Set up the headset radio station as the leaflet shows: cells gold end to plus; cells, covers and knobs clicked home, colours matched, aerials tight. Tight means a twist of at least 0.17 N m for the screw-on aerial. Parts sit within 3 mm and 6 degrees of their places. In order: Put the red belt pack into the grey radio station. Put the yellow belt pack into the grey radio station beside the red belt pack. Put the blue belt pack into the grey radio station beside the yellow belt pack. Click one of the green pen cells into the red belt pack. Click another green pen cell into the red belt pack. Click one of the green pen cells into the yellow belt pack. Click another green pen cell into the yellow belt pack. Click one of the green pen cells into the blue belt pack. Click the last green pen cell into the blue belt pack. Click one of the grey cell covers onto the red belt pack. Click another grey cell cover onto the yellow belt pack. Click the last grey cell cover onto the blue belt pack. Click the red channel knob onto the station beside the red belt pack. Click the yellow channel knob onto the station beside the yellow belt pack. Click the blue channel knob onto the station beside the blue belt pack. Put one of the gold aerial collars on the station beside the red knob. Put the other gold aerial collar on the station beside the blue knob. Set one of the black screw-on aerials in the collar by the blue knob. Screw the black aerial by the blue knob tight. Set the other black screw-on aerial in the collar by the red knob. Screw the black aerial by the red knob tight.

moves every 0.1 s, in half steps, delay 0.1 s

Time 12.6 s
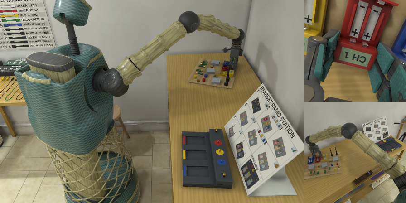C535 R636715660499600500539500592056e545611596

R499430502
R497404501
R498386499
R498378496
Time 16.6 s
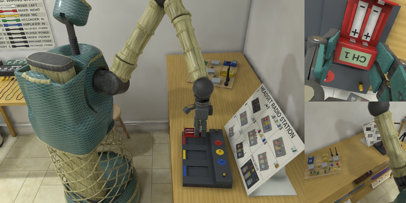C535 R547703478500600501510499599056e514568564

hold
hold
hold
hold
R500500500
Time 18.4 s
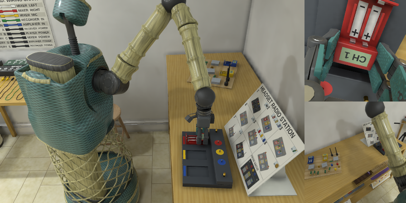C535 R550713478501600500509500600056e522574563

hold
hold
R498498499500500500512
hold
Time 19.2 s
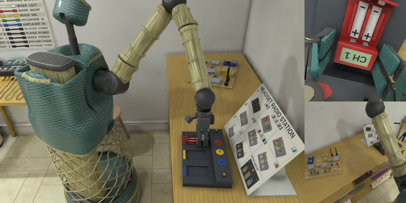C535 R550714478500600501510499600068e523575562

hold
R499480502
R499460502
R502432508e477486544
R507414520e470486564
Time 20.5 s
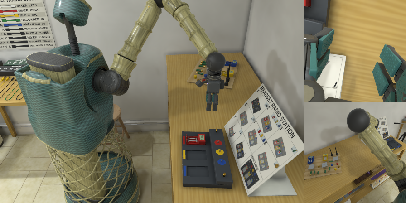C535 R569688518500600500516500599071e507579608

R554488614501506498500e476530574
R555488613501506498500e476530569
R553490612503508499500e478532561
R555490613503508499500e479532557
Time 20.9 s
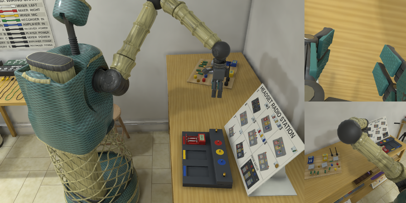C535 R581685542500600500522500598071e502586624

R557490614500506500500e481532554
R555488613500506500500e484532548
R555490613503506499500e487532543
R555490613503506499500e489534540
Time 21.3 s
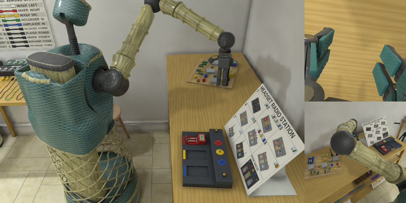C535 R592683566500600499526501597071e498594635

R555490613503508499500e492534537
R555488613503508499500e495532532
R555488613501506498500e500532528
R555490613501506498500e504532525
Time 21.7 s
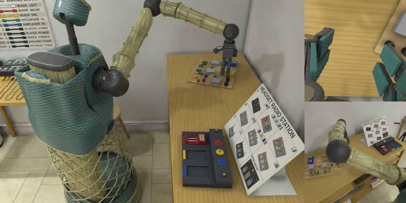C535 R604680590500600499531501595071e497601643

R557490614503506499500e510532519
R555490613503508499500e514532515
R556490611501508498500e516532512
R555492613501506498500e523534509
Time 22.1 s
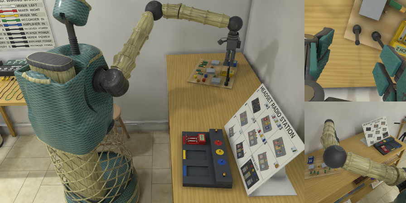C535 R616678615500600499536501593071e500609647

R555504613503506499500e528538507
R554522607e534544506
R545554586503502499500e532550509
R531586559501502498500e527554513
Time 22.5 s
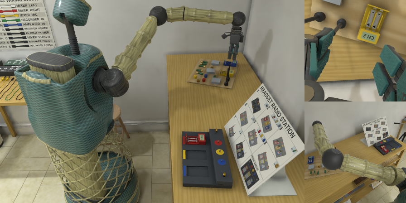C535 R626683637499600499539501592071e507619649

R517606531e516552516
R506610510e512548516
R500590500e506536513
R498564499e504526509
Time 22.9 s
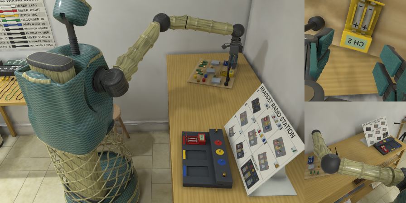C535 R629705641499600499540501592071e510629652

R498532499e501516505
Re501506503
hold
hold
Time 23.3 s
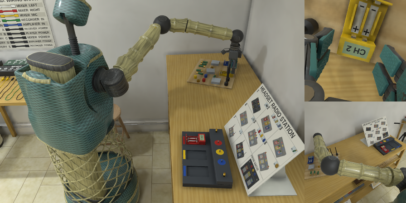C535 R628710641500600499540501592071e510631653

R499516502
R499530502
R500530500
R500518500
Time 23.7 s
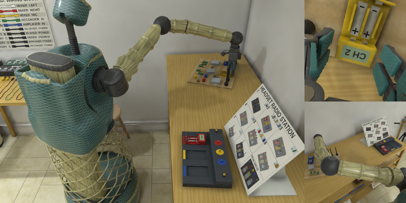C535 R629715641500600499540501592071e511633654

hold
hold
R498498499500498500477
hold
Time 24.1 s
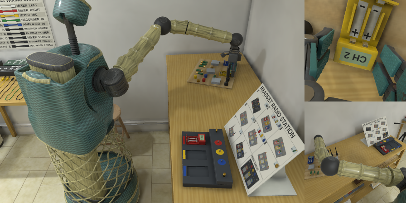C535 R629715641500600499539501592070e511633654

hold
hold
R499500502
hold
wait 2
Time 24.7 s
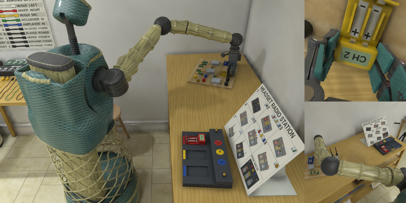C535 R629715641500600499539501592056e511633654

R500482500e498496499
R500458500e495486497
R498426499e492468491
R497398501e489456487
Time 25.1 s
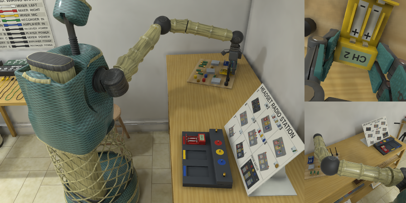C535 R629707641500600499539501592056e510630653

R497380498e489448482
R494380490e489446480
R479400456e480444482
R464426422e474444485
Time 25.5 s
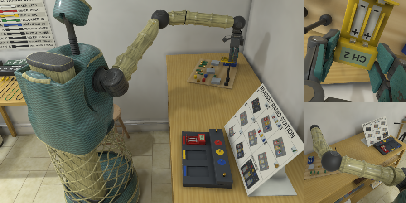C535 R627683637500600499539501592056e506618649

R454458400502498501500e472450489
R449486388500496500500e474458490
R447506384499494502500e479466488
R448510382497494501500e485468487
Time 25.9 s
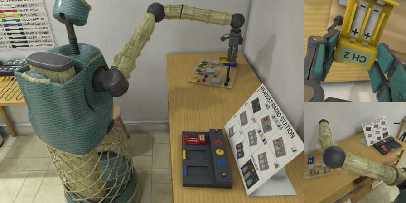C535 R617679614501600501536499593056e501608646

R449512385497494501500e490470485
R447512384497494501500e495470481
R446514381499494502500e501470475
R448512382499494502500e505470471
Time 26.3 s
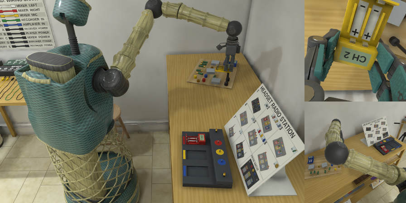C535 R606681588501600501532499595056e499601641

R447512384497494501500e507468467
R447514384497494501500e511468465
R447514384498494499500e515470458
R448514382500494500500e517470454
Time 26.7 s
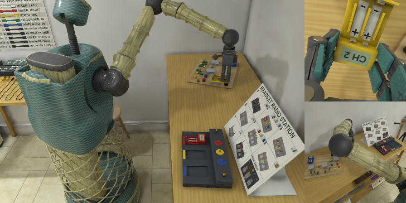C535 R595684563501600500527499596056e501593633

R446512381499494502500e523470448
R447512384497494501500e525468445
R447512384497494501500e525470441
R447512384498494499500e526472434
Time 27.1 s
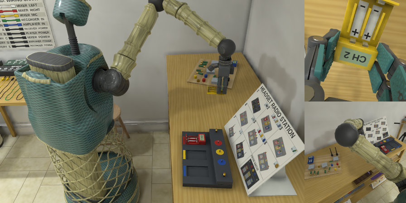C535 R584687538501600500523499597056e506586620

R448514382498494499500e528472428
R448514382497494501500e531472423
R447512384499494502500e528474419
R447512384500494500500e527476414
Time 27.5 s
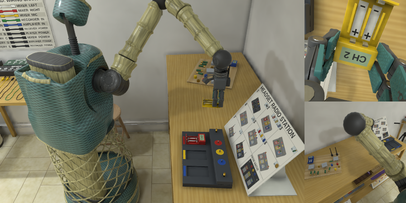C535 R573690513501600501518499598056e512579603

R448512382498494499500e526480411
R448512382497494501500e525480408
R447512384497494501500e523484405
R447512384498494499500e519488403
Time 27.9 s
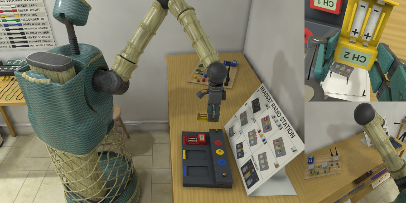C535 R562692487501600501514499599056e518574582

R447516384498494499500e519492398
R449522385497494501500e519496395
R453538392e532514405
R459550407497498501500e548536424
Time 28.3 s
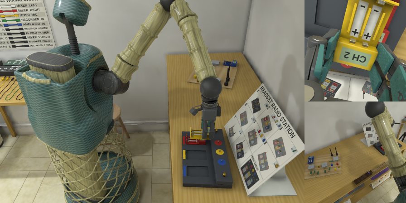C535 R552698463501600501510499600056e522574560

R471556437e545536443
R487552467e540536467
R493530489e527526493
Re512512503
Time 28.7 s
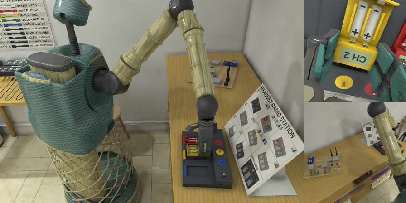C535 R548709454501600500509500600056e531581552

hold
hold
hold
hold
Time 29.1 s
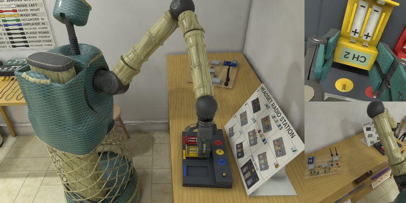C535 R547708454501600500509500600056e531581552

R503512499
R503520499
R500518500
R499514502501498498500
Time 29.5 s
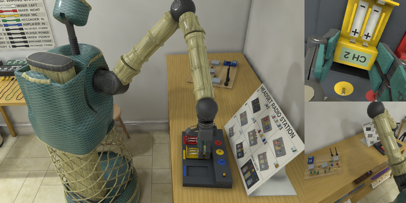C535 R548711454501600500509500600056e532582550

R499512502
R498510499500500500500
hold
hold
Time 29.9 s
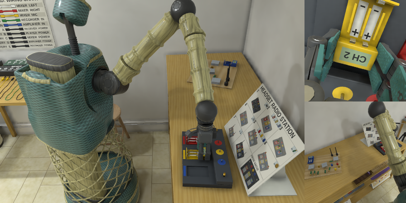C535 R548714454501600500509500600056e532583549

R499500502
hold
R500500500500500500512
R500500500
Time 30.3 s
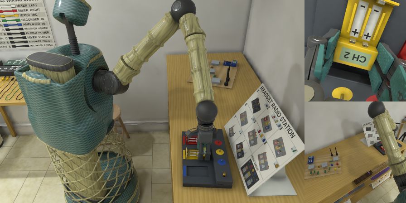C535 R548714454501600500509500600056e532583549

hold
hold
hold
hold
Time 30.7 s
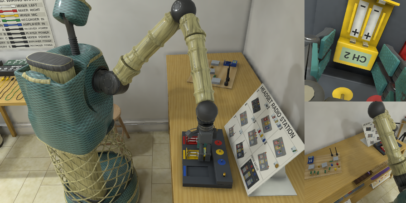C535 R548714454501600500509500600068e532583549

R497480501
R499458502e491490523
R500428507e483484541
R503408518e476480558
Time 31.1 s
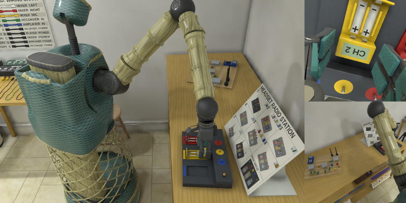C535 R549706454501600500509500600068e530580553

R518410549e474482582
R534426582500502500503e476488602
R546454605e479498608
R552476613500504500500e481506609
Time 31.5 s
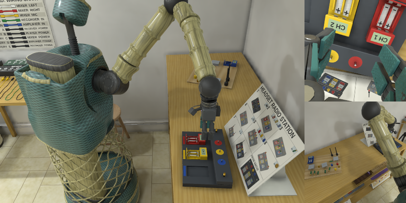C535 R555690470502600499509501600071e524578574

R551488615502506501500e481514605
R549492618e479518601
R549494618503504499500e476522597
R552494618501506498500e474522593
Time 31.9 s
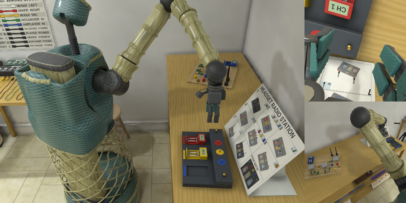C535 R566688495501600499513500599071e520582597

R550496617502506501500e472524588
R552496618502506501500e473526584
R550494617503506499500e472528581
R552494618501504498500e469528577
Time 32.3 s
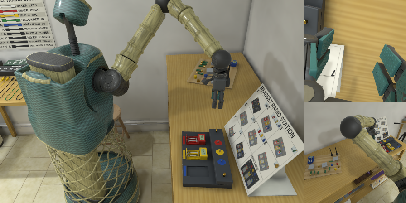C535 R577687521501600499518501598071e513588616

R550496617501504498500e469530570
R549494618503506499500e470532564
R550494617503506499500e473532558
R551494615502504501500e476532553
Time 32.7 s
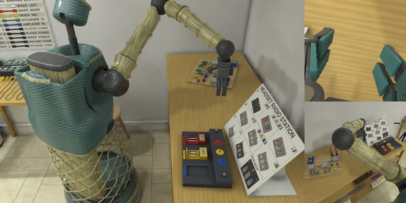C535 R587685546501600499521501598071e507596631

R552494618502504501500e477532549
R552496618503506499500e480532544
R552494618501506498500e481532542
R550494617501506498500e486530536
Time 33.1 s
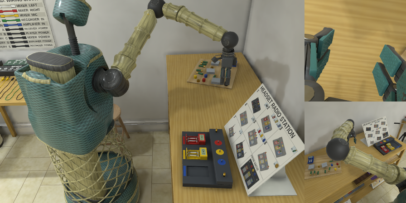C535 R598684571500600499525501597071e502603642

R551494615503506499500e489530531
R551494615503504499500e495530525
R551494615501504498500e498532524
R552494618501506498500e502530520
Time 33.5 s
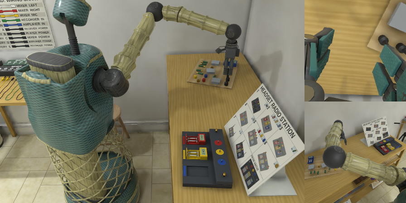C535 R609683597500600499529501596071e500611648

R550496617503506499500e508530514
R551494615503504499500e513530510
R552494613503504499500e518530506
R552494618503506499500e524530502
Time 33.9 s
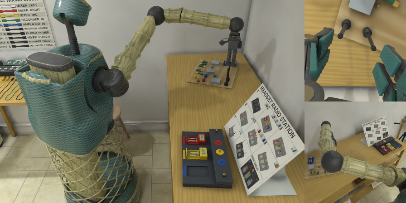C535 R620682622500600499532501595071e503618651

R552494618503506499500e531532499
R553494616501506498500e535532495
R553494616501506498500e542532487
R553496616e550534481
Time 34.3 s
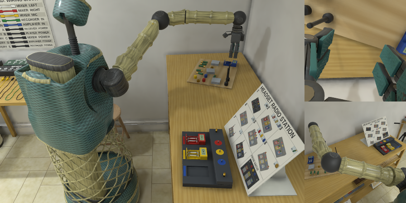C535 R631681648500600498537502593071e510625650

R553502616504504498500e561540475
R552512613504504498500e567548467
R547538603e573560466
R541564586503502499500e564568465
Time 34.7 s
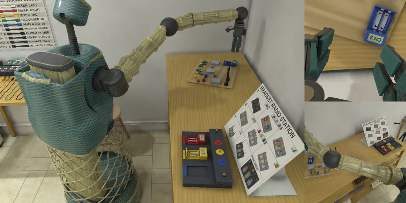C535 R641684672500600498539502592071e525637644

R526592552e537566487
R510606519e506554513
R501592503e491538520
R500566500e492528514
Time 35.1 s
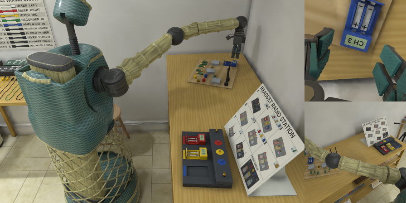C535 R644705679499600499539501592071e529649644

R501532498
hold
hold
hold
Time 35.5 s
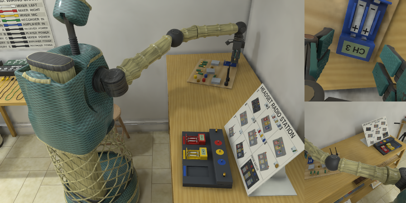C535 R645710679500600500540501592071e529651645

R498498499
hold
R498508499
R497524501
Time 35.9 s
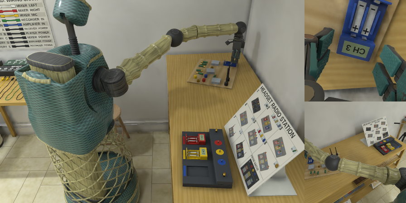C535 R645710679500600500540500592071e529651645

R499532502500498500500
R499526502
R498512499
R498502499
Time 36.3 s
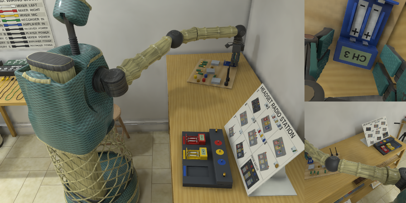C535 R645716679500600500539500592071e529653645

hold
R499500502500500500477
hold
R498498499
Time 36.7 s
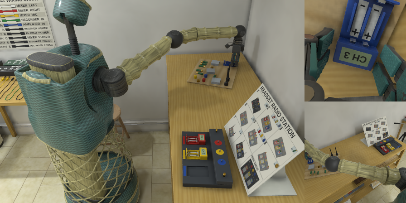C535 R645716679500600500539500592057e529653645

hold
hold
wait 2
R497498501500500500490
R497496501
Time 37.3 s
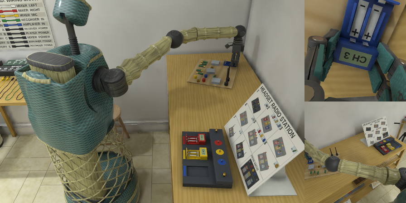C535 R645716679500600500539500592056e529653645

hold
hold
hold
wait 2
R497480501
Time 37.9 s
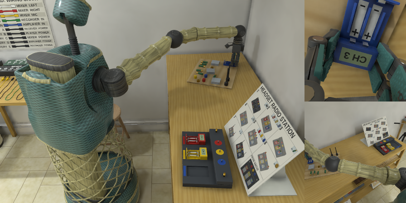C535 R644716679500600500539500592055e529653645

R497456501
R498424499e499472490
R498400499
R498386499
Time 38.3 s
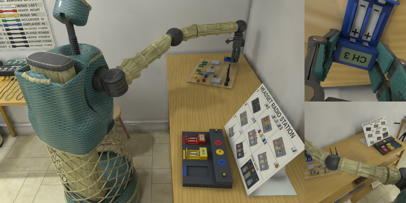C535 R644702679500600500539500592055e529647644

R497378494
R485390466e482440492
R471412435e452436519
R458446409e429438535
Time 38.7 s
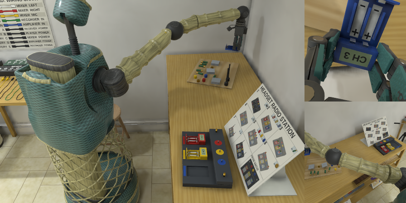C535 R642679672500600500539500592055e525634642

R452474391498498499500e428446537
R451496384497496501500e436456530
R451506382497496501500e448464523
R451510382497496501500e456470516
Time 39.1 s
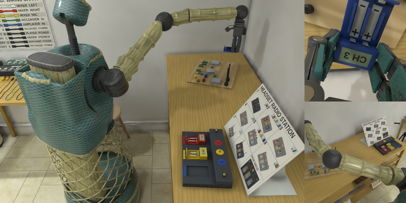C535 R632676647501600501537499593055e511623648

R450510383497496501500e464472510
R451510382497496501500e472472505
R450510383497494501500e479474500
R451512382e484474495
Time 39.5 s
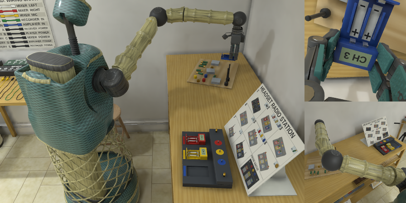C535 R622679622501600501533499594055e504616649

R451512382497496501500e489474491
R451510382499496502500e495472485
R450510383499494502500e498474483
R450510383e502474480
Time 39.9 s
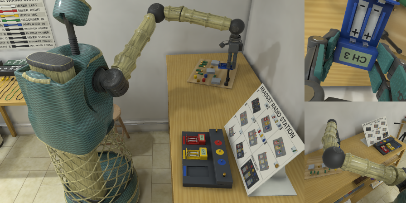C535 R612681597501600501530498595055e502609646

R451512382497496501500e507474476
R451510382497496501500e511474472
R451510382497494501500e514472467
R451512382e519472463
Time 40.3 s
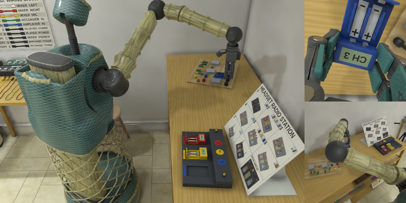C535 R602683572501600501527499596055e504603640

R449510381497496501500e524474458
R451510382499496502500e527472453
R451510382499494502500e528472447
R451512382e530472444
